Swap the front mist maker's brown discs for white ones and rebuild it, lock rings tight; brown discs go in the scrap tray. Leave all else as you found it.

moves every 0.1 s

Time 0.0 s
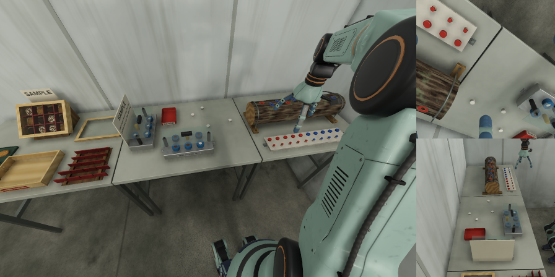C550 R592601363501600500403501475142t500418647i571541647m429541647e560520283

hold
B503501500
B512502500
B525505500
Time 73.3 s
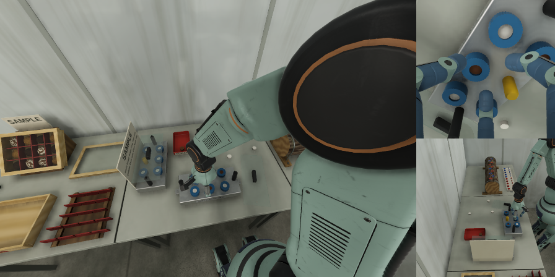C550 R496648309500600500474500597047t500469646i528516647m473516646e532516271

R512496502500452500500
R512495502500456500500
R510496502500466500500
R507497501500476500500
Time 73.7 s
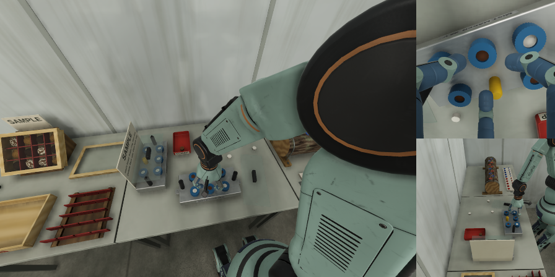C550 R502646310500600500419500559047t500469646i528516647m473516646e535514269

R504499501500488500500
hold
hold
R500510500
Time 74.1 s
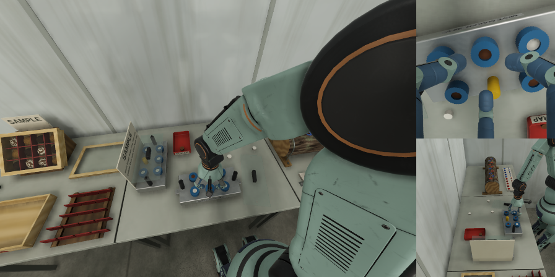C550 R502646311500600500416500554047t500469646i528516647m473516646e535514269

R500520499
R500525500
R500524500
R501519500
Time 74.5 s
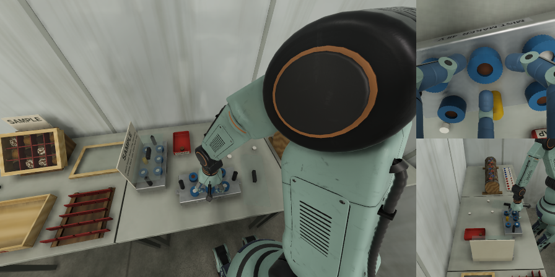C550 R503657310500600500416500554047t500469646i528516647m473516646e530518276

R501513500
R500508500
Rt500505500i496497500m504497500
hold
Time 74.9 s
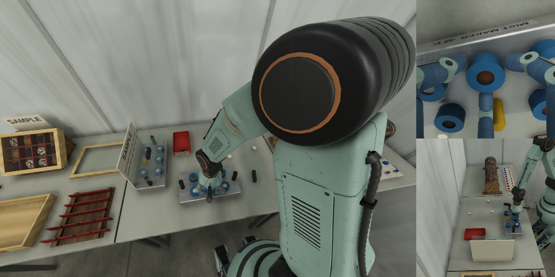C550 R503660310500600500416500554044t500471647i526515647m474515646e528520279

Rt500505500i496498500
R500500500t500499500i496498500m504498500
Rt500511496i486492494m513492495
Rt500523489i473484484m526485485
R500500500500496500500t500530484i466480476m533481477
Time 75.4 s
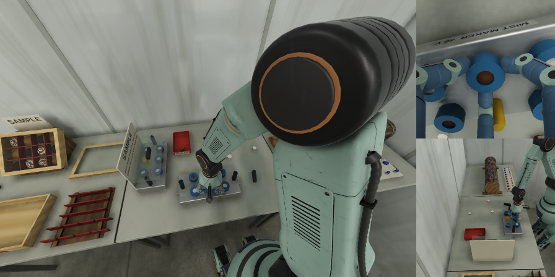C550 R503660310500600500416500554036t500473646i523513646m478512646e528520279

R500500500500475500500t500527486i468482478m530483479
R500499500500452500500t500526487i469481480m529483481
R500499501500442500500i472478480m532486480
R500499501500442501500t500520491i479481486m526489486
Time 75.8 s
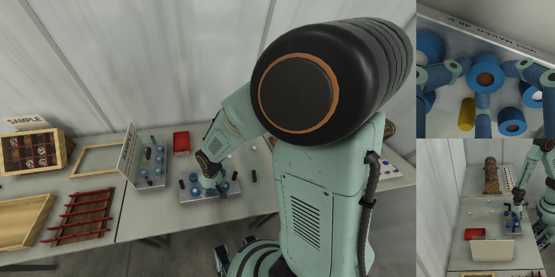C550 R503660310500600500400500498035t500475645i519516645m476509645e528520279

R500499501500451501500t500507498i492493497m510496497
R501499501499463501500t500499500i500502500m498499500
R501497500497482506500t500497500i501503500m497500500
R500494500494498511500t500497499i502502499m497500499
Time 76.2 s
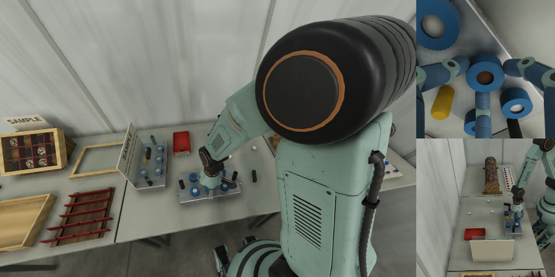C550 R503659310494600496415493448040t500471646i521518646m474510646e530520279

R499493500492502513500
R496494501493501512500t500499500m499501500
R488495505496500508500
R480496509
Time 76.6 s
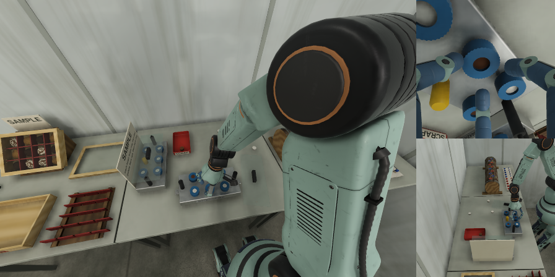C550 R499656312480597489416477450046t500465647i523518645m473511646e533520280

R476498503t500506498
R476499494t500508498
R481499484t500509498
R489499477t500508498
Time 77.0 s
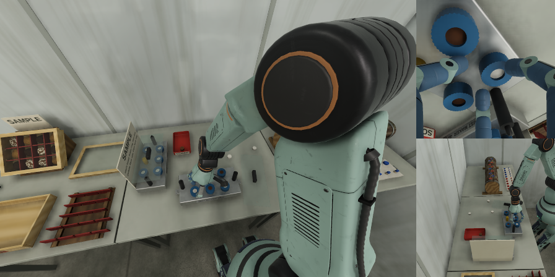C550 R491656310480597489416478450043t500471645i523518645m473511646e529520280

R500499475
R510499478t500499500i502499500m499501500
R518500485t500496502i503499501m499503501
R522501495t500495502i504498501m499504501
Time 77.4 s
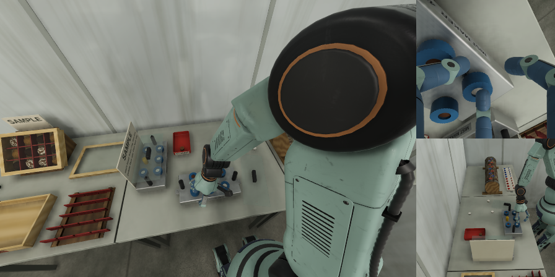C550 R495656301480597489416477450042t500474645i525518646m472513646e531518276

R522501506t500496502m500503501
R518501515t500492502
R509500523t500490503
R498501528t500488503
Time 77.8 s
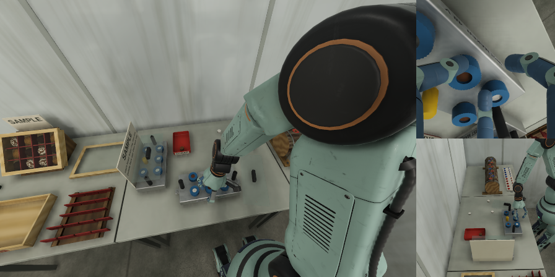C550 R502655306480597488416477451046t500469646i527516646m472515647e534518277

R486502527t500492502
R479503517
R476503505
R477502495
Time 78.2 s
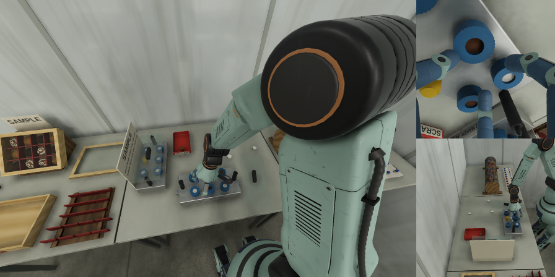C550 R494655312481598489416478450053t500460648i527516646m472515647e531520280

R481501486t500505500
R488500478t500507500
R500500472t500508499
R513500472t500506499
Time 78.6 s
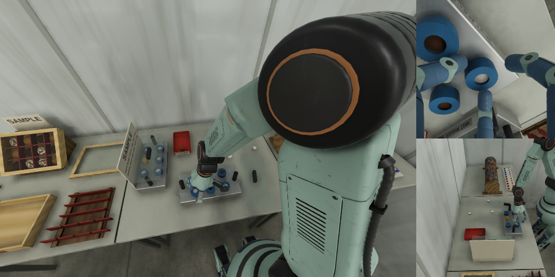C550 R491655303480597489417478449046t500471646i527516646m472515647e530519277

R521499483
R523500495t500499500
R521501507t500496501
R517501516t500493501
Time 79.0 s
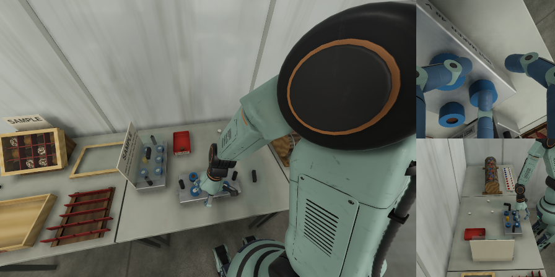C550 R500655302480597488416477451042t500476645i527516646m472515647e534517276

R509500524t500491502
R501501528t500488503
R495502523t500491503
Rt500494502
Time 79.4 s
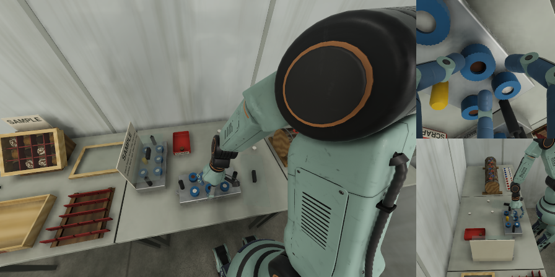C550 R501655309481597488416478451049t500465647i527516646m472515647e534518278

hold
Rt500501500
hold
R499500501t500504499
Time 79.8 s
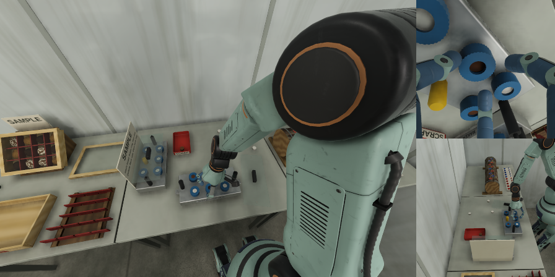C550 R501656309481597489416478450051t500463648i527516646m472515647e534519279

R495500504t500505499
R487500508t500505499
R480499508t500506499
R476500500t500508498
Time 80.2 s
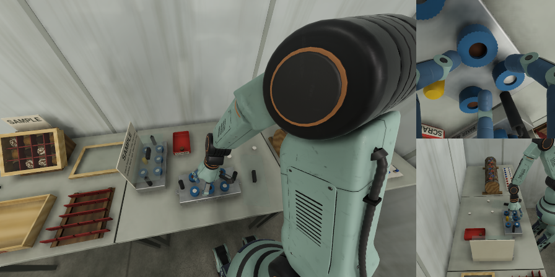C550 R496655312481597489416478450051t500462648i527516646m472515647e532520280

R478500490t500509498
R485499480t500510498
R495499476
R506499474
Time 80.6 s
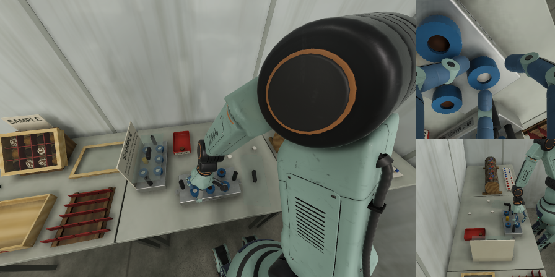C550 R491655304481597489416478450044t500472646i527516646m472515647e530519278

R514499481t500498500
R520500490t500496501m500501500
R522501501
R521501511t500494502
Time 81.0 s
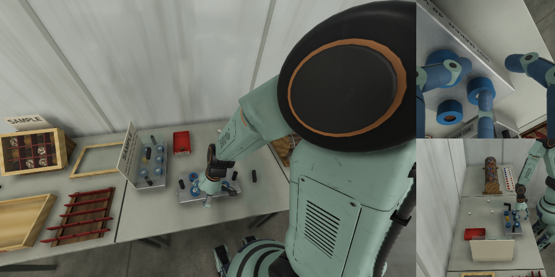C550 R499655301480597488416477450042t500475645i527516646m472516647e533517275

R514501520t500491503
R504501526t500489503
R492501529t500488503
R482503523
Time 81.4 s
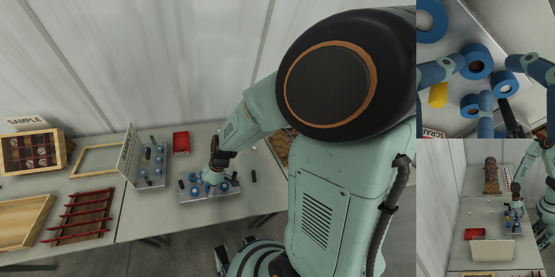C550 R500654310481598489416478451049t500466647i527516646m472516647e534518278

R477503512
R475502500
R478500490t500503500
R484500481t500506499
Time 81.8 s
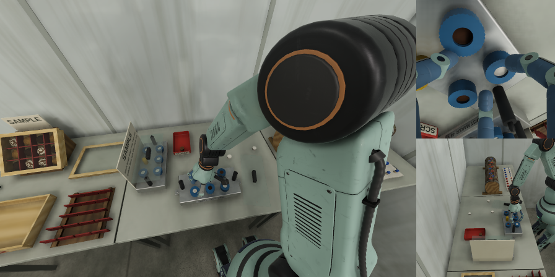C550 R491655310481598489417478450053t500460648i527516646m472516647e530520279

R495500475t500508499
R507501471t500508499
R517499478t500501500
R522500489
